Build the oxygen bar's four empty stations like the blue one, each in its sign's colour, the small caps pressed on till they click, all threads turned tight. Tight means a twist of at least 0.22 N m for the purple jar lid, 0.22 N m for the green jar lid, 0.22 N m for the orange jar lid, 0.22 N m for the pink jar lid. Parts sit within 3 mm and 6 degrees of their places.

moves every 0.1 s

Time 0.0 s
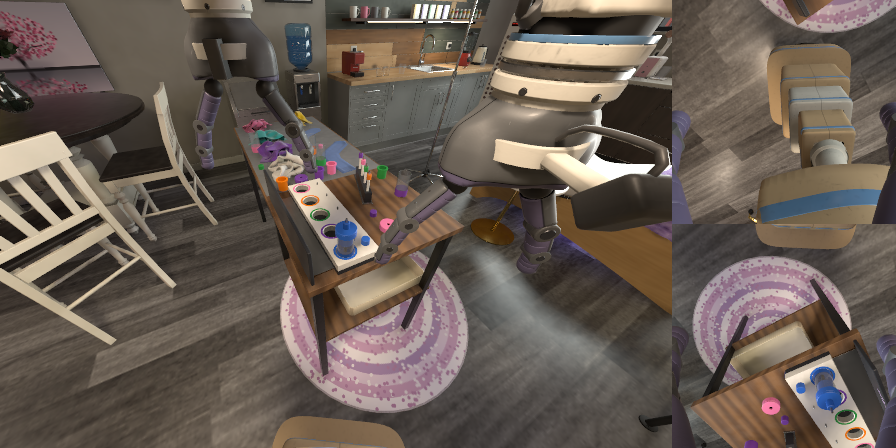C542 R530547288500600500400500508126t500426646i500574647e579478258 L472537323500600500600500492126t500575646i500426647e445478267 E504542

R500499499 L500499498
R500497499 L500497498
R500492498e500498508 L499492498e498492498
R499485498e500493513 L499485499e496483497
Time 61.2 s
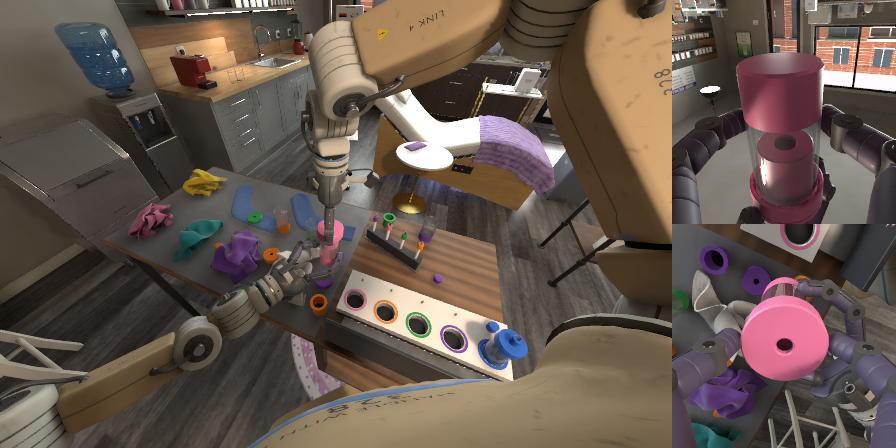C546 R497591335499600497498497400057t500463646i500537646e549499319 L496609335574501568432500574042t500529646i500470646e408592253 E478546

Rt500505500i500499500
Rt500505500i500492499
Rt500516497i500474494
Rt500526492i500459485
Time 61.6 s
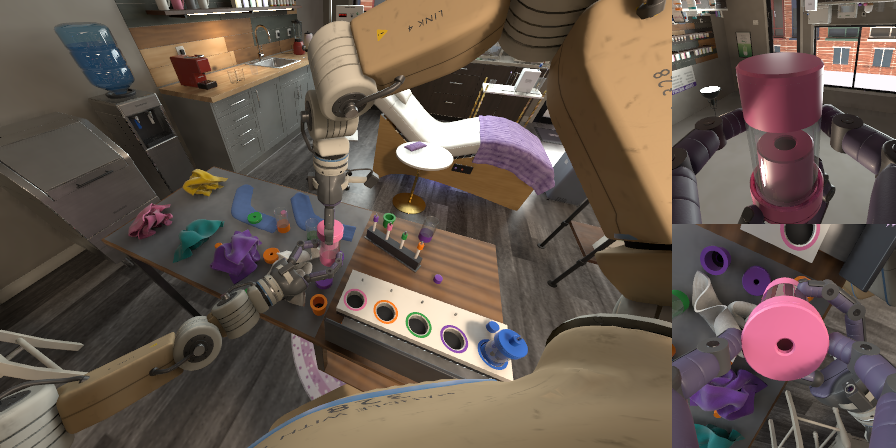C546 R497591335499600498497497400053t500465646i500535646e549499319 L496609335574501568432500574042t500529646i500470646e408592252 E478546

R501501502500502500500t500529490i500457483
R501501502500512500500t500532489i500456482
R500501502500525500500t500531489
R501501502499539499500
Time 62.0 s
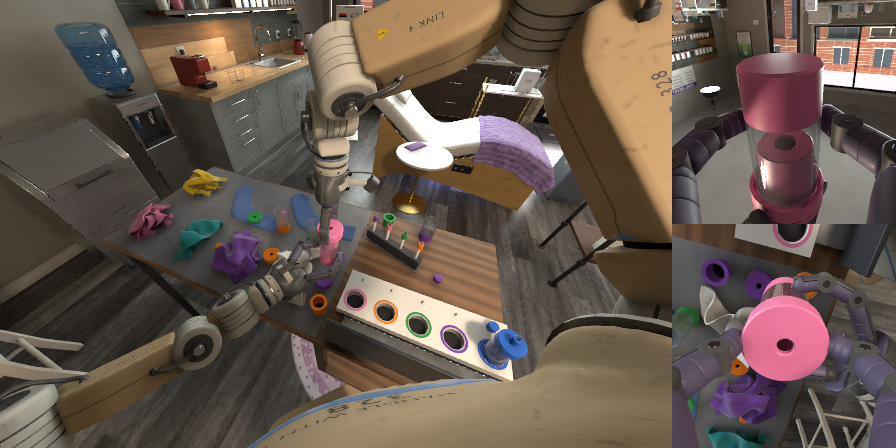C546 R497591335498600498473498404051t500467646i500534646e550500319 L496609335574501568432500574042t500529646i500470646e408592253 E478546

R501501502499549499500
R501501502499553499500
R501501502499555499500
R500501502499554499500e488505500
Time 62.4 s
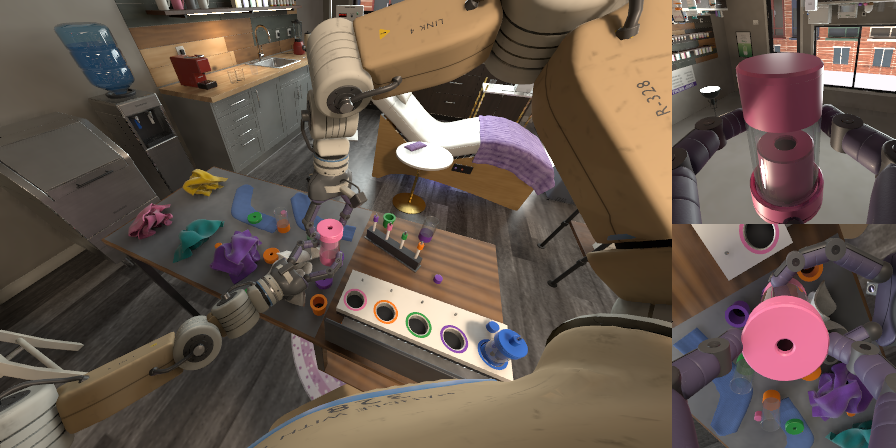C546 R497591335498600498414497449051t500467646i500534646e551504323 L496609335574501568432500574042t500529646i500470646e408592253 E478546

R501501502499554498500
R501501502499554498500
R501502502499553499500
R501501502499546499500e489501497
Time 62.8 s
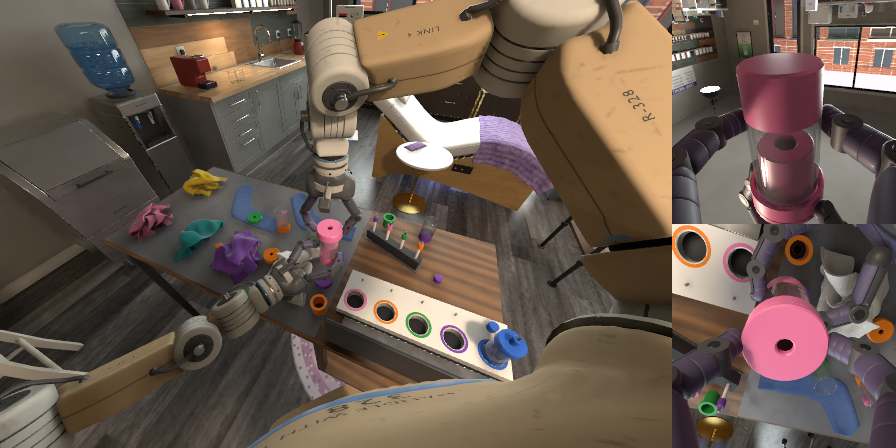C546 R497591335499600497402499522051t500467646i500534646e552508325 L496609335574501567433500574042t500529646i500471645e408592253 E478546

R501501502499534499500e487495494
R501500502500520500500
R501501502500508500500
Lt500470488i500538484
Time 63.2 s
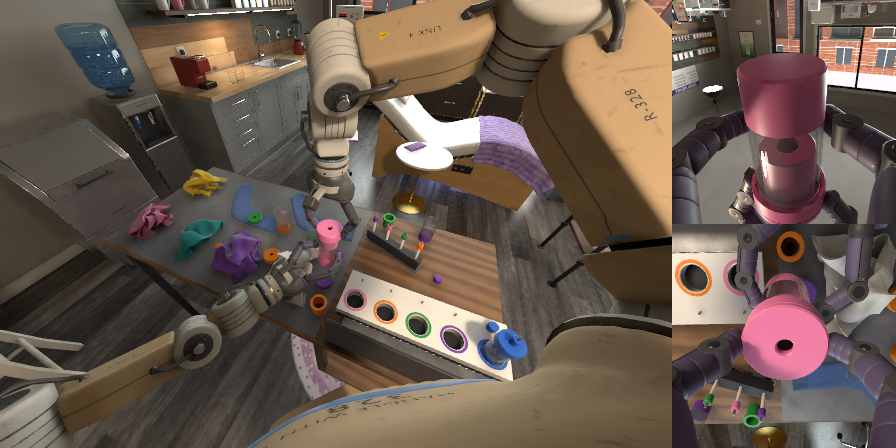C546 R497591335498600498410499544051t500467646i500534646e552507325 L496609335575501567433500575041t500530646i500472644e408592253 E478546

hold
Lt500477492i500530490
Lt500492498i500511498
Lt500501500i500499500
Lt500503500i500497500
